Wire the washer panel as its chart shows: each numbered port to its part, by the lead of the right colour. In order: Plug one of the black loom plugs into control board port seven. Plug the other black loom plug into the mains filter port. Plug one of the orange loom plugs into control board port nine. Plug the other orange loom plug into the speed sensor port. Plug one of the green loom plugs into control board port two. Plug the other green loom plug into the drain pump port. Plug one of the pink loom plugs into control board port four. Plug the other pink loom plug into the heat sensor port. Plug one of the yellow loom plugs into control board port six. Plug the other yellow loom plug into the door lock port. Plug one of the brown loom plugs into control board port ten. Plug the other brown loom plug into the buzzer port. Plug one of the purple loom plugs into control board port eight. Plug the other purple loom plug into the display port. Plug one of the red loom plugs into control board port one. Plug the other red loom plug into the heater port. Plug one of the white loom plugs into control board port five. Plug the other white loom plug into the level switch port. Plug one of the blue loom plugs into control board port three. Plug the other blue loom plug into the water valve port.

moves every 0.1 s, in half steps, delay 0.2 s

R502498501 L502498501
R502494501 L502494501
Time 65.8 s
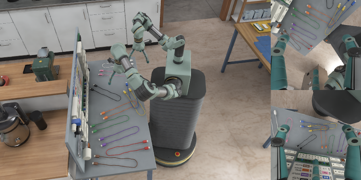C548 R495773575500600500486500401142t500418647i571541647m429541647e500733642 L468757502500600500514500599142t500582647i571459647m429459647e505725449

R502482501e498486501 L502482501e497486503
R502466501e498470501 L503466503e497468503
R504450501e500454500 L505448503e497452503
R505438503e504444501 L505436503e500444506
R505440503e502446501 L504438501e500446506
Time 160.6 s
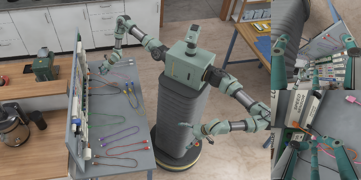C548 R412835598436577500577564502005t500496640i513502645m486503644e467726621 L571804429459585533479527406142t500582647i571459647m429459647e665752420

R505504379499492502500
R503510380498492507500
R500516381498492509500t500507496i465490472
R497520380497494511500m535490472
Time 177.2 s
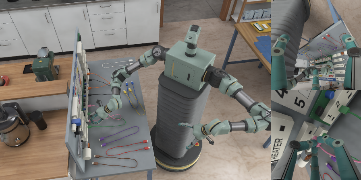C548 R409836478423562487561578510006t500496641i514503645m487503645e455803557 L571804429459585534479527406142t500582647i571459647m429459647e665752420

hold
Ri463491471m537492471
hold
R496498501t500502499i463492472
R490496501499500498500
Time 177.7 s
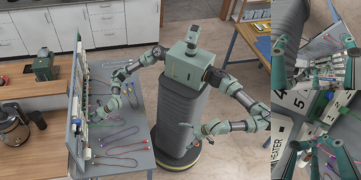C548 R409836479423562487561578510006t500495641i514503645m487503645e455803557 L571804429459585533479527406142t500582647i571459647m429459647e665752420

R484496501
R481496499
R483496499t500502500
R485496498
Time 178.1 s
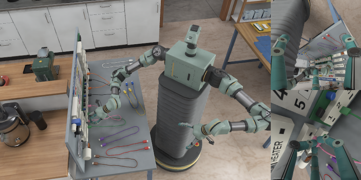C548 R406836479423563487562578509006t500495641i514503645m487503645e455802557 L571804429459585533479527406142t500582647i571459647m429459647e665752420

R485496500t500501500
R486498502
R486498502
hold
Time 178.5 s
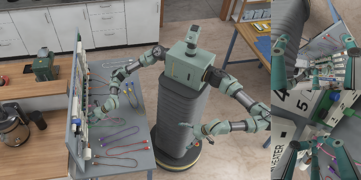C548 R404836478423563487562578510006t500496641i514504645m487503645e454801556 L571804429459585533479527406142t500582647i571459647m429459647e665752420

Ri463492471
hold
hold
R488500502t500500501
R482500501m537492470
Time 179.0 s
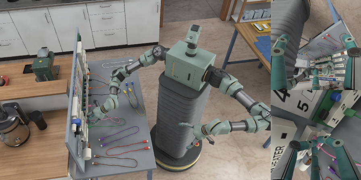C548 R403836478423563487562578510006t500496641i514504644m487503645e454800556 L571804429459585534479527406142t500582647i571459647m429459647e665752420

R477498501t500499501
R475498501
R477500501500502500500
Rm537492471
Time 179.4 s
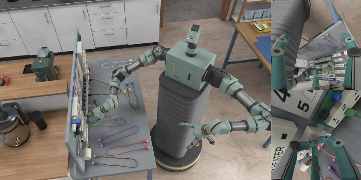C548 R402836478423563487562578510006t500496641i514505644m487504644e454800555 L572804429459585533479527406142t500582647i571459647m429459647e665752420

R495498504t500514490i469485477m530486477
R504498505
R506498505
Ri468487477m531487477
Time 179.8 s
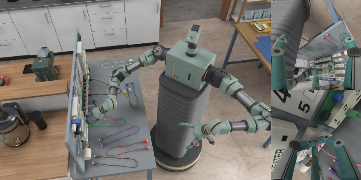C548 R402836478424563488563577509006t500496641i514504644m487504644e454800555 L571804429459585533479527406142t500582647i571459647m429459647e665752420

hold
hold
Rt500491500i502502498m498502498
Rt500489499i507504499m493505499
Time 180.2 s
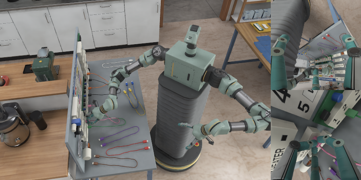C548 R402836478423563488562578509006t500496641i514503644m487503644e454800555 L571804429459585534479527406142t500582647i571459647m429459647e665752420

Rt500490498
Rt500494500i507505498m494506498
Rt500499503i504504501m495505501
Rt500499506i500503503m499503503
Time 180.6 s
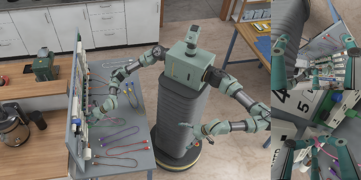C548 R402836478423563488562578509020t500486639i520506643m481507643e454800556 L571804429459585533479527406142t500582647i571459647m429459647e665752420

Rt500499505i496501503m503501503
R501498502t500498504i496501503m503500503
Rm503500501
hold
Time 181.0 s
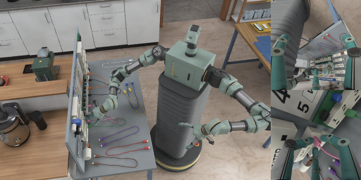C548 R402836478423563488562578509025t500484645i520510645m480511645e454800556 L571804429459585533479527406142t500582647i571459647m429459647e665752420

Rt500499501
Rt500498501
Rt500497501
R503498503
R512498505t500496501
R525496505502500499500
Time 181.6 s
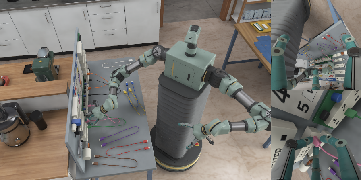C548 R402836478423563488562578509024t500483646i519511647m482511646e454800556 L571804429459585533479527406142t500582647i571459647m429459647e665752420

R533490507504498493500t500499500e499496496
R540484507509498483500t500502500
R536478510514498471500
R536476510518498463500
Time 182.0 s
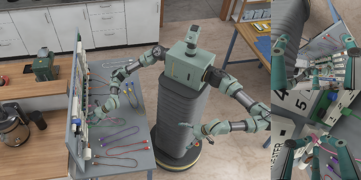C548 R407835479426566489565575512026t500481647i519511647m482511646e454800556 L571804429459585533479527406142t500582647i571459647m429459647e665752420

R535474512519498461500
R541474519519500459500
R550474527517506459500
R559476536516516462500
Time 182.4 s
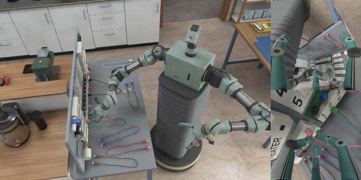C548 R415832481443582497580556520024t500482647i518511647m482511646e452797552 L571804429459585534479527406142t500582647i571459647m429459647e665752420

R567476549511526467500e473442500
R573480562507536475500e465424521
R577486575502544487500e463414536
R580494586501546496500e470420545
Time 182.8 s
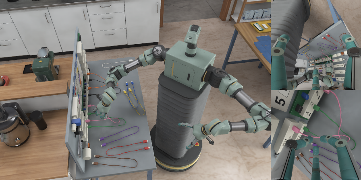C548 R426828489462592509592537512024t500482647i518511647m482511646e448788553 L571804429459585534479527406142t500582647i571459647m429459647e665752420

R579504595499546504500e478436546
R574512599501546510500e486454542
R568520601500546515500e492468536
R562524602501544518500e495476531
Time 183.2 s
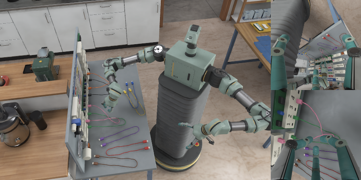C548 R440828504464592518591538486024t500482647i518511647m482511646e444775562 L571804429459585533479527406142t500582647i571459647m429459647e665752420

R558532608504542520500e497482526
R554538611504542522500e498488521
R551544612506542521500
R546546611507542523500
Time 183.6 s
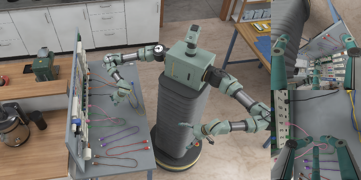C548 R451834523459586530579549464024t500482647i518511647m482511646e443771568 L571804429459585534479527406142t500582647i571459647m429459647e665752420

R542552613508540520500e502504506
R538556612508540519500e504514513
R534560611509542516500e506524521
R533562609509542516500e509534529
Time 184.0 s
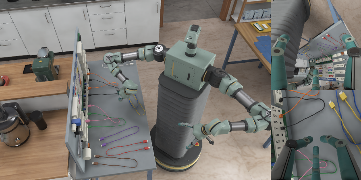C548 R458843544457579544561561449024t500482647i518511647m482511646e443772570 L571804429459585533479527406142t500582647i571459647m429459647e665752420

R530566608508542514500
R529566602507538510500
R524564587506526507500
R520554565504514505500
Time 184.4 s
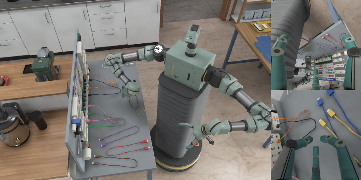C548 R464855563464573558540569439024t500482647i518511647m482511646e445779576 L571804429459585533479527406142t500582647i571459647m429459647e665752420

R514534540
R507514517
R503502503500500500500
hold
